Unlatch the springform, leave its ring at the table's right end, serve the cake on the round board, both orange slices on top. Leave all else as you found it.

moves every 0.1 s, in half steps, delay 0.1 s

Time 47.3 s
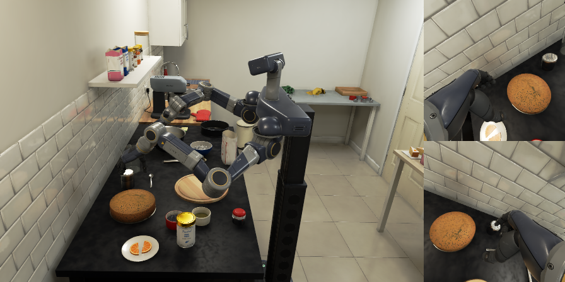C524 R424665613495598480401499516050t515502624i515591626m506544574r490540566l479539559e489615693 L415665548502598521600500492074t515498624i521409625m504409625r488408622l472407608e502652505

B506516500
B505512500
B503506500
hold
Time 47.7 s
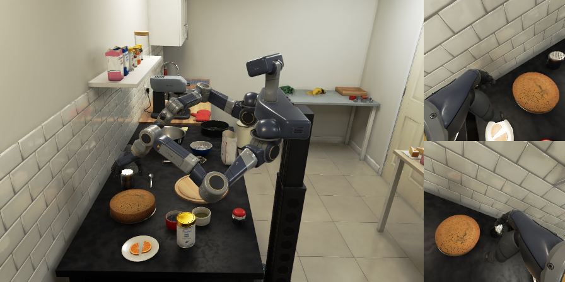C524 R422665606496598480401499516050t515502624i515591626m506544574r490540566l479539559e486615685 L412665541502598521600500492074t515498624i521409625m504409625r488408622l472407608e499652497

hold
hold
hold
hold
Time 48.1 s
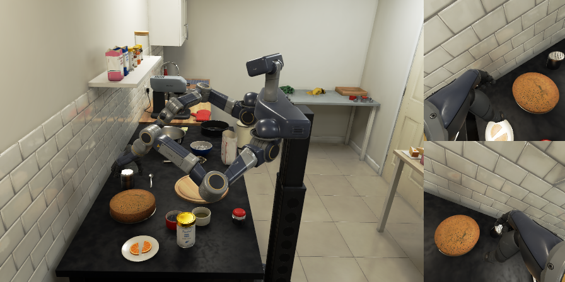C524 R422665607495598479401499516050t515502624i515591626m506544574r490540566l479539559e486615685 L412665542502598521600500492074t515498624i521409625m504409625r488408622l472407608e499652497

R498518500t500503500i500498500 L496518500t500497500i500503500m500503500r500503500l500502501
R492540503t500501500i501500500 L490540503t500498500i500501500m500501500
R487560506t500501500m500500499r500500499l500500499 L485560508t500497500i500502500m500502500
R485576508i500501500m500499500r500500501l501500500e489538495 L481576508i500501500
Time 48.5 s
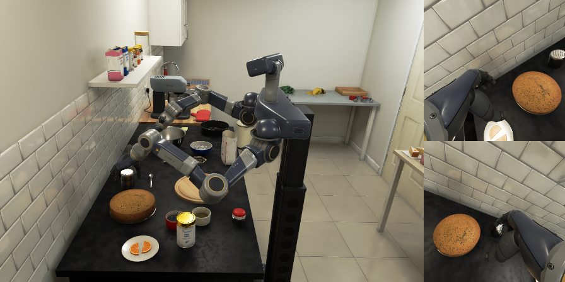C524 R420671607496598480401499516049t515504624i515591626m506544574r490540566l479539559e485617685 L410671542502598521600500492071t515496624i521410625m504410625r488411622l472409609e499654498

R481588508t501501500i500499500m500500499r500500499e489542493 L479588508500502500500t500499500
R479594508500502500500i500499500m500500499l501500500e489552493 L479594508m500501500
R481596508t500501500l500500499e489558489 L477596509
R481594508t500501500m500500501r500500501l500500501e490554487 L477594507498500502500
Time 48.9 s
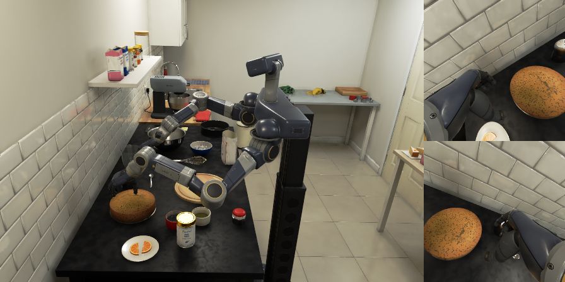C524 R415691609496598480401499516048t515505624i515590626m506544573r490540565l479539559e483627684 L405691544503598521600499491069t515495624i521411625m504411625r488411622l472409609e500663501

R483586508m500500501r500500501l499500500e492548487 L479586508e498516516
R485574508i500498500l500500501e494544487 L483572506e493518523
R491554505t500501500i500499500e497534488 L488554503
R494536503m500500499r500500499l501500499 L493538505
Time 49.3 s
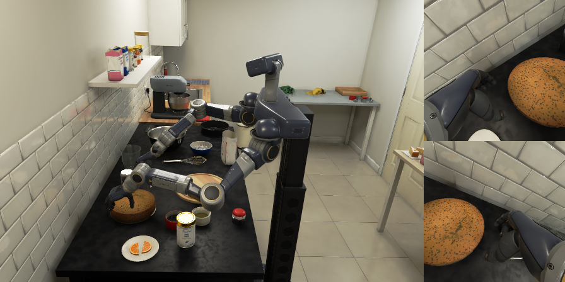C524 R411710610496598480401500516047t515505624i515589626m506544574r490540566l478539559e481638681 L400710545503598521600499491069t515495624i521411625m504412625r488411622l472409609e499669506

R498518502500502502500t500501500m499500500r499500500l501500500 L496516502
Rm500500499r500500499l500500499 L502502500
L504498500500502500500
hold
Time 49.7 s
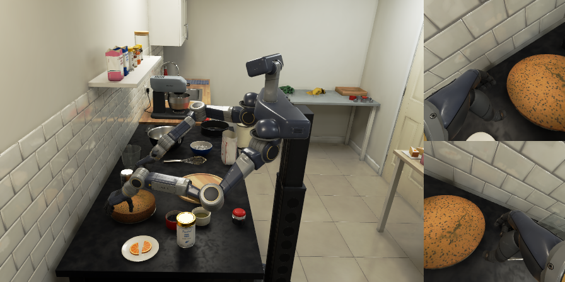C524 R410713610495598480401499517046t515506624i515589626m506544573r490540565l479539559e481641680 L399713545502598521600500491069t515495624i521411625m504412625r488411622l472409609e499671508

L502498502
Rm500500499
hold
Rt500499500i500499500m500500502r500500501l500500501
Rt500501500i499500500m500500501 L502496504
Ri499500500r499500500l501500500
Rm500500499r500500499
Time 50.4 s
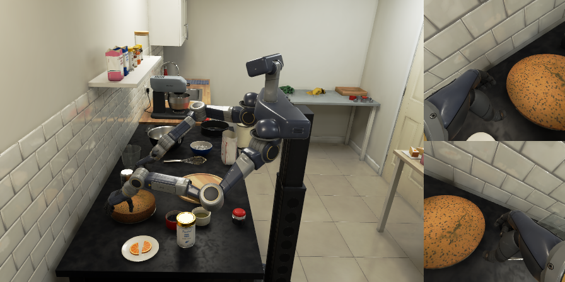C524 R410713610495598480401499517046t515506624i515589626m506544574r490540566l478539559e481641680 L399713546503598521600499490069t515495624i521411625m504412625r488411622l472409609e499671508

Ri501500500
Ri501500500l500500499
R502508500 L502508502
R500526498t500499500i500499500m500500501r500500501l500500501 L500526504
R498544496 L501544508
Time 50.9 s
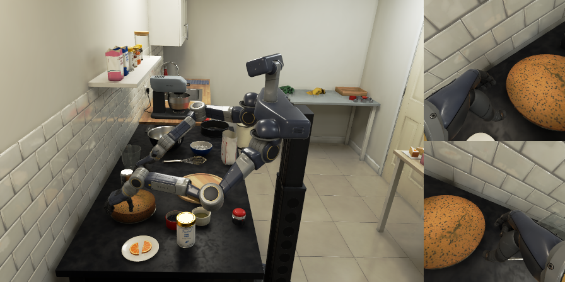C524 R410714610495598480401499517045t515507624i515589626m506544573r490540565l479539558e481642680 L399714546502598521600500490069t515495624i521411625m504412625r488411622l472409609e498671509

R494556497e497532478 L499556510
R495554494m500500501e497530476 L499554510500498502500
R497544492e497528476 L501546512
R499532490e497522478 L504530514
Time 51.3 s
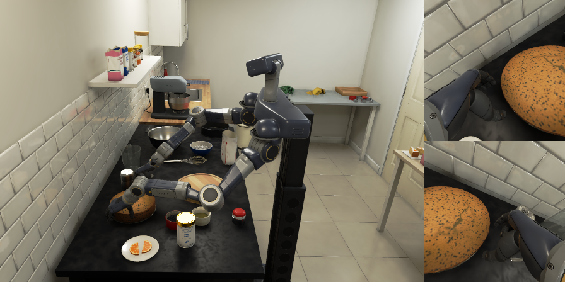C524 R408725609495598480401499517045t515506624i515588626m506544574r490540566l479539559e480648676 L398725548502598521600500491069t515495624i521411625m504412625r488411622l472409609e499675512

R498514486e495512476 L504514518
R500504482 L504502520
R498498482498500500500 L506498521
R500498480 L506498521
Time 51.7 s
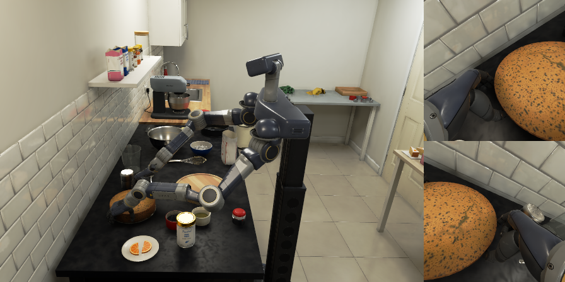C524 R407730606495598480401499517045t515506624i515588626m506544574r490540566l479539559e480651672 L398730551502598521600500491069t515495624i521411625m504412625r488411622l472409609e499676515

R499498474t502500500 L507500525
R501498474 L507500525t504500500
Rt504502501i502500500 Lt507500501
Rt506502501 Lt508500501i503502501
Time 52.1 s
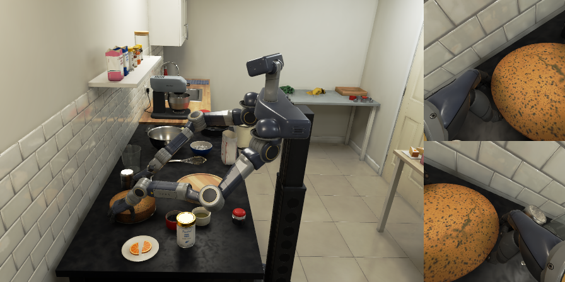C524 R407730604495598481402499518047t508504624i512588625m506544574r490540566l479539559e479652669 L399730553501598520600500492069t509494624i518410625m504412625r488411622l472409609e499677515

Rt507503501i503500500 Lt509500501
Rt508503501 Lt510500501i504502501
R504492479t509503501i504500500 L506494519i505501501
R504482479t510503501 L506484519t507500501i504500500
R504470479t511503501 L505472522t506500500
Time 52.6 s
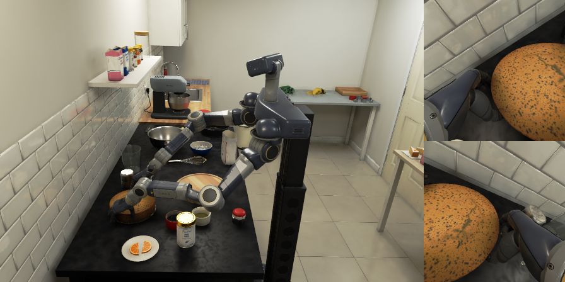C524 R407730604496598481402499519047t508505624i512589625m506544574r490540566l479539559e479652669 L399729553502598520600500492069t509494624i518410626m504412625r488411622l472409609e499677515

R506454481t512503501i505498501 L506456521
R508438481t513503501e494468501 L508440521
R508424481t514502500i506497501e494458501 L508426521e485470490
R506414481t515502500i506497501e494460501 L506416521
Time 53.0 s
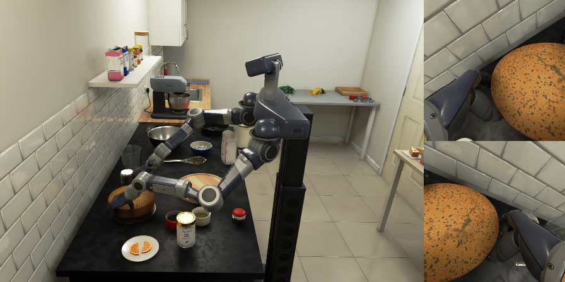C524 R406721604495598481402499518046t509506624i513590625m506544574r490540566l479539559e479647671 L398721553501598520600500493069t508494624i517408625m504412625r488411622l472409609e498675513

R506408481t515502500i506496501e496458504 L506410521
R506408481t515503500i506496501e496460500 L507410523
R506412481t515503500e498462498 L507414523e486480504
R506424479496496500500e497466494 L507424523e480466504
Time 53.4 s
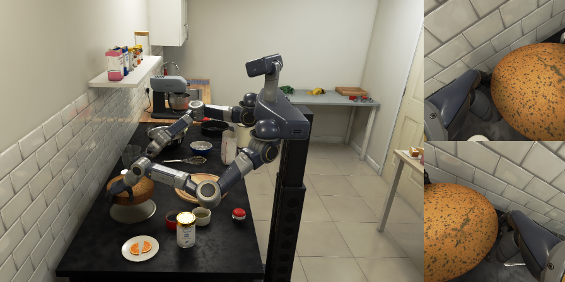C524 R406703604495598481402499519047t512505624i515589625m506544574r490540566l479539559e479638674 L399703553501598520600500493069t508494624i517408625m504412625r488411622l472409609e496668509

R508440479t514504501 L507442525
R508458479 L507460523
hold
Rt513505500 L507488525
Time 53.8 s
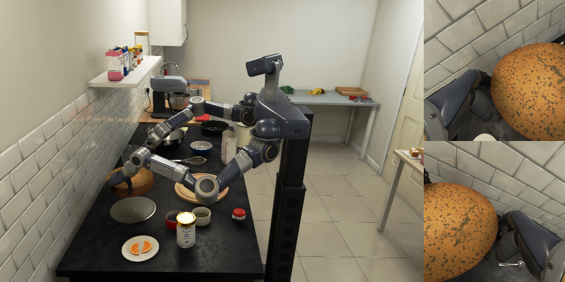C524 R406694604495598481402499518047t513504624i516589625m506544574r490540566l479539559e479632675 L398694552502598520600500493069t507493624i517408625m504412625r488411622l472409609e494663508

hold
Rt506502500i501497500m500500499
Rt503501500i500498500r500500499l500500499 B498500496
Rt503501500i500498500m500500498 B491501483
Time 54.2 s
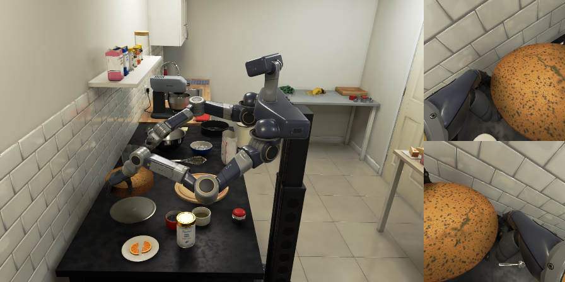C524 R406694604496598481402499518047t512504624i514589625m506544574r490540566l479539559e479632675 L398694553502598520600500493069t507493624i517408625m504412625r488411622l472409609e494662509

B481502467
Rt506501501 B472503452
B466504442
Ri503498501 B463505437
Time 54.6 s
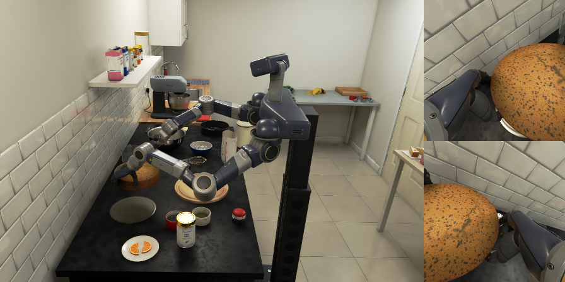C524 R417694622494598482405499530047t509504624i512589625m506544572r490540565l479539559e494632682 L403694572504598520598499481069t507494624i517408625m504412625r488411622l472409609e493663515

B464505438
B468505443
R493494477 B474504454
B482503469
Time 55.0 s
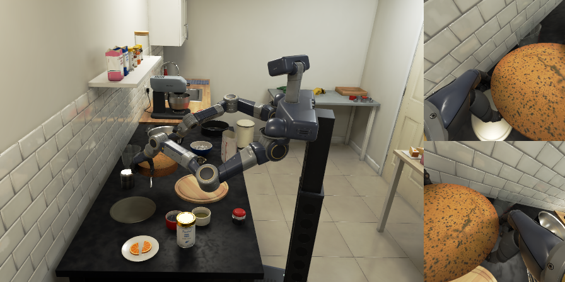C524 R440694648490598483412499547047t508504624i512589625m506544572r490540565l479539559e526632693 L418693602507598518593500464069t508494624i517408625m504412625r488411622l472409609e494663529

B492501485
Rr500500499
hold
hold
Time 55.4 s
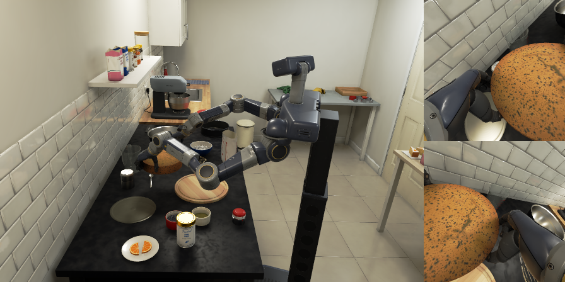C524 R444694653489598484414499551047t508505624i512589625m506544572r490540564l479539558e537632695 L420694607508598518592500460069t508494624i517408625m504412625r488411622l472409609e495662534

hold
hold
R524488481496494502500 L540488516502502500500
R542490483496492502500 L560492515
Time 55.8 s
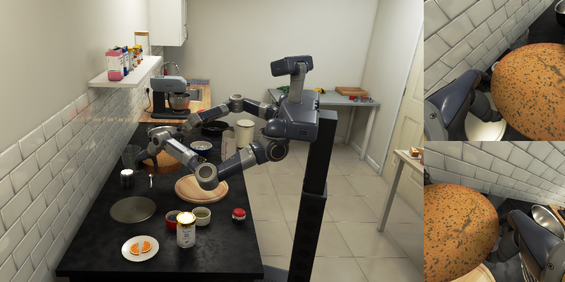C524 R445694652489598484414499550047t508505624i512589625m506544572r490540564l479539558e537632695 L421694607508598518592500460069t508494624i517408625m504412625r488411622l472409609e495663533

R561490485498490502500 L582494517502500500500
R577492487498488502500e534488536 L599496517502498500500
R585502486496488502500e541494540 L609502516504498500500e527534475
R585514486496488500500e538504536 L610514513504498498500e532536478
